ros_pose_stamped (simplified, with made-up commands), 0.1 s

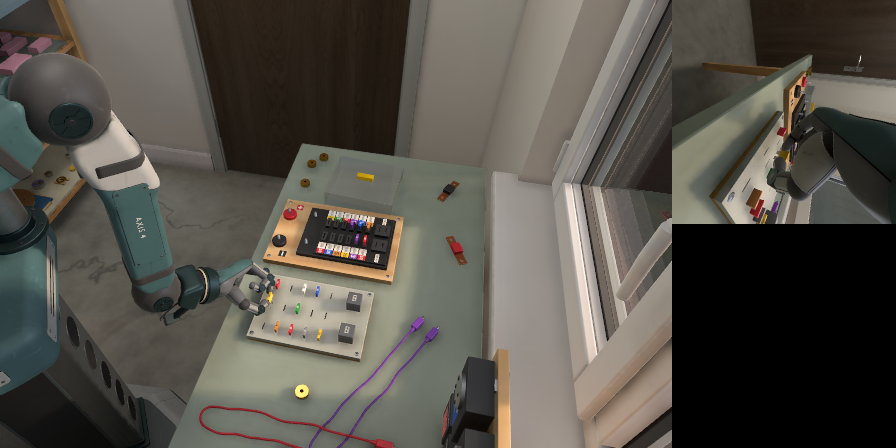R -5 509 735, 44 63 -64, -83 56 -1, 6, tips 18 31 107, 18 60 108, 7 44 67. Base. Camera 545 420 1533, -63 26 -73, 38 92 -1
pose: {position: {x: -0.0053, y: 0.5088, z: 0.7355}, orientation: {x: -0.425, y: 0.801, z: 0.193, w: 0.375}}
gripper: {position: 0.0061}
thumb: {thumb_x: 0.0183, thumb_y: 0.0310, thumb_z: 0.1068}
index: {index_x: 0.0180, index_y: 0.0604, index_z: 0.1083}
middle: {middle_x: 0.0067, middle_y: 0.0437, middle_z: 0.0670}
base: {forward: 0.0000, left: 0.0000, turn_left: 0.000}

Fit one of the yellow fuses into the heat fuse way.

pose: {position: {x: -0.0050, y: 0.5075, z: 0.7315}, orientation: {x: -0.424, y: 0.801, z: 0.193, w: 0.376}}
gripper: {position: 0.0031}
thumb: {thumb_x: 0.0181, thumb_y: 0.0321, thumb_z: 0.1058}
index: {index_x: 0.0183, index_y: 0.0566, index_z: 0.1064}
middle: {middle_x: 0.0067, middle_y: 0.0437, middle_z: 0.0672}
